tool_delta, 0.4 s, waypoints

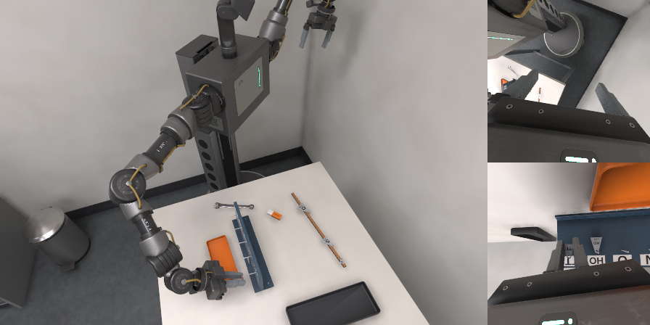R -92 954 349, 82 55 18, -31 16 94, 17. L 247 589 1184, -26 96 -7, 88 26 40, 110. Base. Camera 1029, -6 74 67, 100 8 0

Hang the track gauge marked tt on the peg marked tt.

R494501516500500500494 L500501500
